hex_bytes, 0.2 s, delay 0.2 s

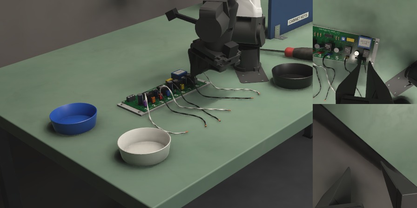R -55 376 1782, 0 100 2, 9 2 -100, 75. L 64 460 1143, -18 97 18, 74 1 67, 18. Camera 503, -3 43 90, 100 7 0

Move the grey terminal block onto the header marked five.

8008008008008008000007FD7FD805800800800C1F
